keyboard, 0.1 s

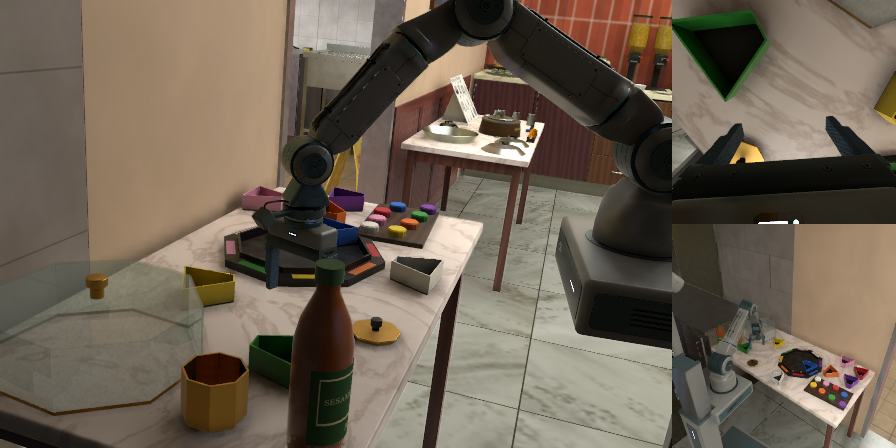R -25 460 1036, 0 100 -1, -79 0 61, 108. Base. Camera 541, 3 31 95, 100 -8 0

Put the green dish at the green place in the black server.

> a2 s22 q4
